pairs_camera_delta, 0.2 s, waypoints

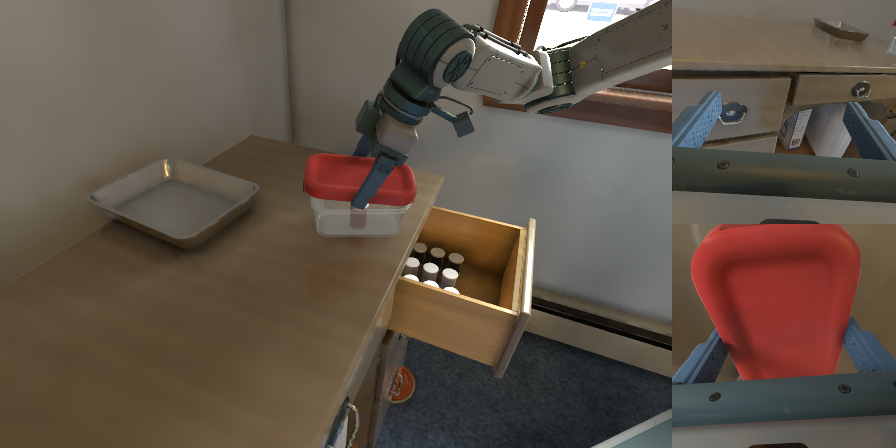R 36 -70 592, -41 66 63, -1 69 -73, 97. L 52 415 27, -65 -39 65, 75 -46 47, 110. Camera 1155, 2 -81 -58

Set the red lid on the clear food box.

R: position x=+8 y=+2 z=+21 rotation rx=+0.3 ry=-1.4 rz=-0.8 grip=-10 | L: position x=+0 y=+1 z=+0 rotation rx=+0.0 ry=+0.0 rz=+0.0
